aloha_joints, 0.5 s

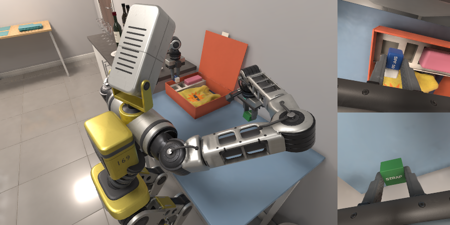R joints 122 41 -110 102 -82 83 -106, 487 -194 158, 26 -8 -96, 29 96 0, 39. L joints 104 54 -94 82 97 -99 -69, 495 332 128, -1 0 -100, 99 -13 -1, 27. Torso joints 294. Base. Camera -163 -480 687, 46 63 -63, 79 -62 -4
[1.809, 0.938, -1.632, 1.429, 1.696, -1.727, -1.208, 0.25, 2.121, 0.722, -1.921, 1.775, -1.434, 1.441, -1.848, 0.35, 0.294, 0.000, 0.000, 0.000]

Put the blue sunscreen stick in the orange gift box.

[1.761, 0.835, -1.627, 1.255, 1.670, -1.684, -1.265, 0.20, 2.121, 0.723, -1.921, 1.775, -1.433, 1.441, -1.848, 0.31, 0.294, 0.000, 0.000, 0.000]
